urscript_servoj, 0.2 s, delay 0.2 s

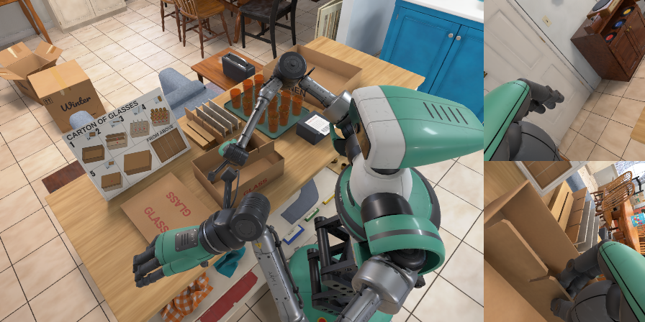R joints 130 30 -128 107 86 -101 110, 463 -219 143, -27 -28 -92, 63 -78 5, 0, tips 16 39 124, 25 53 125, 5 52 125, -10 43 56, -22 42 51. L joints 98 50 -36 98 54 -107 34, 525 308 455, 27 4 -96, -95 -17 -27, 96, tips 15 12 123, 21 -106 124, 4 -106 125, -13 -107 122, -28 -104 102. Torso joints 258. Base. Camera 352 547 1029, 7 -65 -75, -100 -5 -5
servoj([2.2716, 0.5247, -2.2306, 1.8699, 1.4959, -1.7602, 1.9122]) # right
rq_move(255) # right
set_thumb([0.016, 0.039, 0.124]) # right
set_index([0.025, 0.053, 0.125]) # right
set_middle([0.005, 0.052, 0.125]) # right
set_ring([-0.010, 0.043, 0.056]) # right
set_little([-0.022, 0.042, 0.051]) # right
servoj([1.7044, 0.8756, -0.6283, 1.7179, 0.9424, -1.8696, 0.5986]) # left
rq_move(0) # left
set_thumb([0.015, 0.012, 0.123]) # left
set_index([0.021, -0.106, 0.124]) # left
set_middle([0.004, -0.106, 0.125]) # left
set_ring([-0.013, -0.107, 0.122]) # left
set_little([-0.028, -0.104, 0.102]) # left
set_torso([0.258])
set_base([0.000, 0.000, 0.0000])

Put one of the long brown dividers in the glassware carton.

servoj([2.2493, 0.5281, -2.2408, 1.8924, 1.4588, -1.7330, 1.9176]) # right
set_thumb([0.018, 0.058, 0.116]) # right
set_index([0.022, 0.043, 0.121]) # right
set_middle([0.005, 0.042, 0.119]) # right
set_ring([-0.010, 0.043, 0.055]) # right
set_base([0.000, 0.000, 0.0006])
